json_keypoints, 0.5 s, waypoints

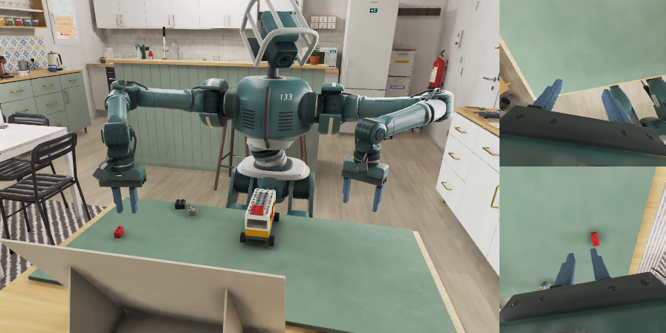R 522 -323 99, 0 0 -100, 20 -98 0, 30. L 359 310 108, -1 1 -100, -44 -90 0, 75. Base. Camera 1256 174 546, -91 -19 -36, -21 98 1
{"right": {"points": [521.8, -322.8, 218.7, 517.4, -298.2, 98.8, 527.3, -346.8, 98.7]}, "left": {"points": [359.6, 309.5, 227.8, 338.1, 267.7, 107.6, 379.4, 353.1, 108.0]}, "base": [0.0, 0.0, 0.000]}

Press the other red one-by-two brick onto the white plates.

{"right": {"points": [530.0, -352.6, 182.6, 526.1, -328.6, 62.5, 536.2, -377.1, 62.7]}, "left": {"points": [359.6, 309.6, 227.9, 338.1, 267.8, 107.8, 379.4, 353.2, 108.1]}}
